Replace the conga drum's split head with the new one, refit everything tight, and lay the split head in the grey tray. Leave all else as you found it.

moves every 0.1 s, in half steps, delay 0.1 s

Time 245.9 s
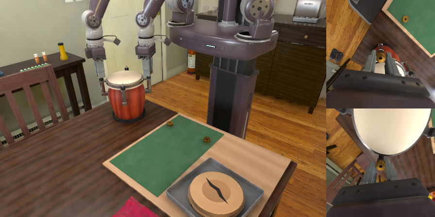C531 R432598488500600500536501407028e470487511 L482597490499600500465500406028e527488483

R504504498497628499500 L504504498499628498500
R502504499497626499500 L504504498499628498500
R502504499497626499500 L504504498500626500500
R502504499496626500500 L504504498500626500500
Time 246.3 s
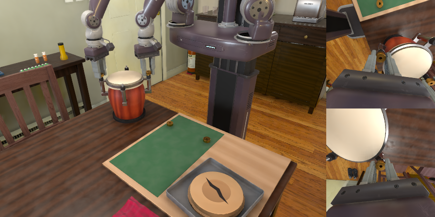C531 R432598487500600501449501414028e470488511 L482597490499600500405499470028e527488483

R502504499496626502500 L504504498500626500500
R503504501498626501500 L504504498500626500500
R503504501498628501500 L502504499499626498500
R503504501498628501500 L502504499499626498500
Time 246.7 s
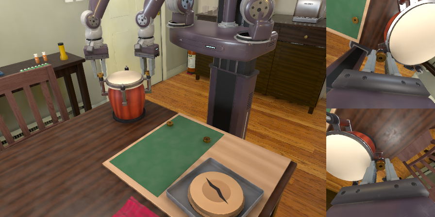C531 R431598487500600501401500487028e470488511 L482597490499600500417500556028e527488483

R501504502498626501500 L502504499502626499500
R503504501498618501500 L502504499502618499500
R503504501498576501500 L502504499500578500500
hold
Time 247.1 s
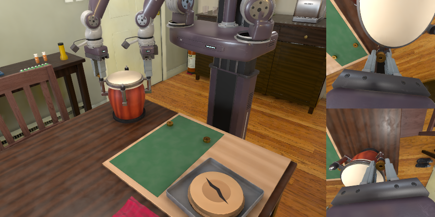C531 R431598487500600500424500565028e470488511 L482597490500600500486500599028e527488483

R503504501500506500500
hold
hold
R503504501500496500510 L502504499499496498510
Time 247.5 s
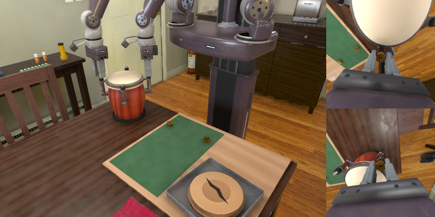C531 R431598487500600500428500569028e470488511 L482597490499600500492500600028e527488483

R503504501500484500500 L502504499500484500500
R503502501500444500500 L502502499500444500500
R504496500501404502500 L504498500500404500500
R506496499501382502500 L505496502498382501500
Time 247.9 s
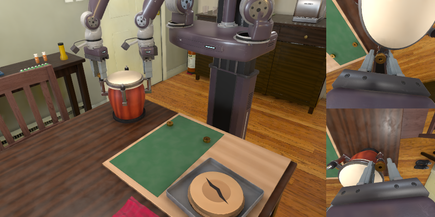C531 R431599488500600500412500547038e470488511 L482598490500600500465500594038e527488483

R504498500501376502500 L504496500498376501500
R503498501500376500500 L503498501500376500500
R500498500500376500500 L502498499500376500500
R502498499501376502500 L502498499498376501500
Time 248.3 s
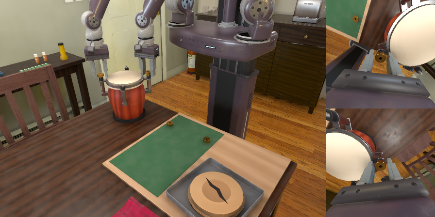C531 R431599488500600500407500462038e470488511 L482598490500600500406500533038e527488483

R504498500501376502500e502498499 L504498498498376501500e506506499
R504498500503376501500 L504498500500376500500
R503498501503376501500 L504498500500376500500
R502496499501376502500 L503498501500376500500
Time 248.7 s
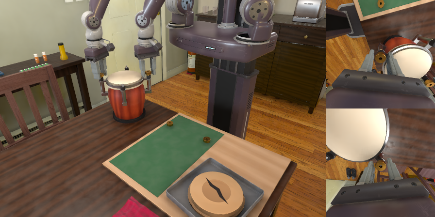C531 R431599488500600500472500404038e470488511 L482598490500600500415500447038e528489483

R503498501500376500500 L503500501500376500500
R503498501502376499500 L503498501500376500500
R503498501503376501500 L502496499498376501500
R504498498501376502500 L504498498498376501500
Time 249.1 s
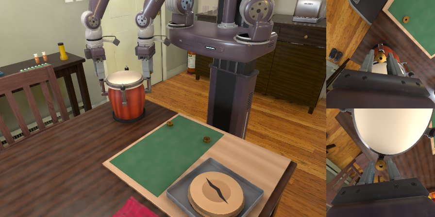C531 R431598488500600500547500412038e470488511 L482598490500600500477500403038e528488483

R504498498501376502500 L504498500500376500500
R503498501501376502500 L503498501500376500500
R503498501501376502500 L502498499500376500500
R503498501501376502500 L502498499498376501500
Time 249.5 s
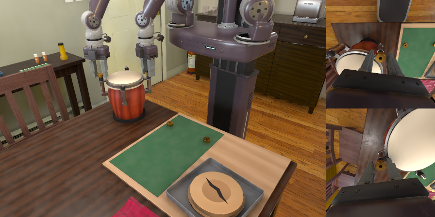C531 R431598488500600500600500493038e470488511 L482597490500600500570500429038e528488483

R503498501503376501500 L503498501498376501500
R504498500503376501500 L503498501500378500500
R504498498501376502500 L504498500501376502500
R502498499500376500500 L504498498499376503500
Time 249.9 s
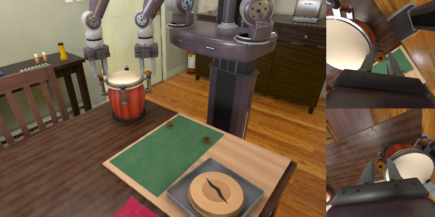C531 R431599488500600500568500573038e470488511 L482597490500600500600500509038e527488483

R503496501501376502500 L504498500498376501500
R503496501501378502500 L503496501500376500500
R503498501501386502500 L503498501500384500500
R502498499500426500500 L502498499500426500500
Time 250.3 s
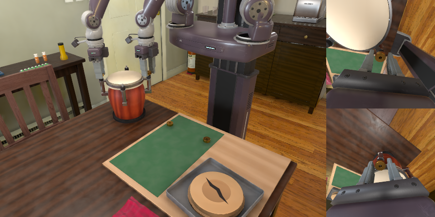C531 R431598488500600500486500599038e470487511 L482597490500600500555500583038e528488483

R504498498500470500500 L502498499500472500500
hold
hold
R503498501
hold
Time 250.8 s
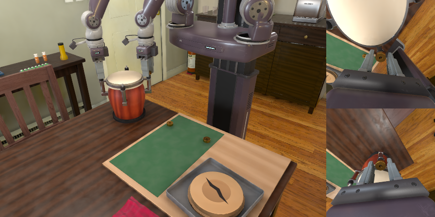C531 R431598488500600500464500593038e470487511 L482597490500600500535500594038e527488483

L506500499
hold
hold
hold
R502498499500500500462 L504498498498500501462
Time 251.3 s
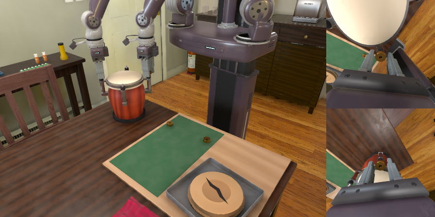C531 R431598488500600500464500593038e470487511 L483597490500600500536500593038e528488483

hold
L503498501500500500500
hold
R503498501500526500500 L503498501500526500500
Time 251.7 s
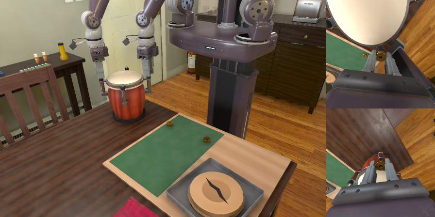C531 R431598488500600500464500593028e470487511 L483597490500600500535500593028e528488483

R503498501500574500500 L503498501500574500500
R503498501500612500500 L503498501500610500500
R503498501500624500500 L503498501502624499500
R503498501497624499500 L504498500502626499500
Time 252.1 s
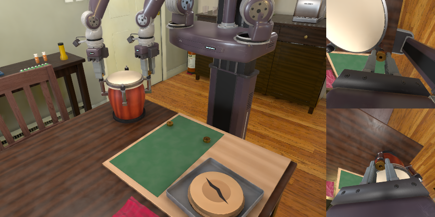C531 R431598488500600500520500598028e470487511 L482597490500600500580501560028e528488483

R503498501497624499500 L505498502502626499500
R503498501498626501500 L505498502502624499500
R503498501500626500500 L507498501502624499500
R503498501500626500500 L507498501501626497500
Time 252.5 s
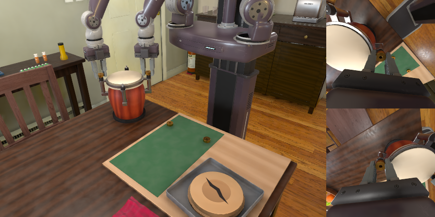C531 R431598488500600500589500545028e470487511 L482597490499600500597501475028e528488483

R503498501498624501500 L507498501501624497500
R503498501497624499500 L509498500501624497500
R503498501497626499500 L509498500501626497500
R503498501497624499500 L509498500501626497500
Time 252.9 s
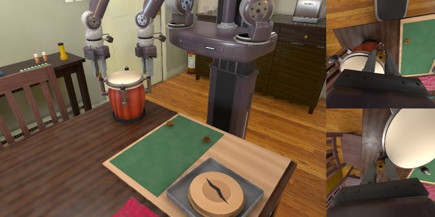C531 R431599488500600500591500459028e470487511 L482597490499600500541500409028e527488483

R502498499497624499500 L511498500499626498500
R502498499497624499500 L511498500499624498500
R502498499497626499500 L510498498499624498500
R502498499497624499500 L510498498499624498500
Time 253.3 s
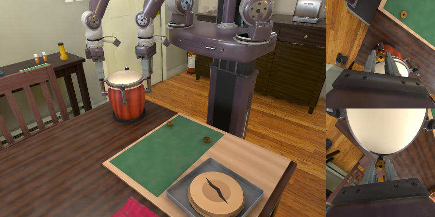C531 R431599488500600501524501403028e470487511 L482597491499600500454500411028e527487483

R502498499498626501500 L510498498499624498500
R501498497498626501500 L508498499499624498500
R501498497496624502500 L507498497499624498500
R501498497496624502500 L505498498499624498500
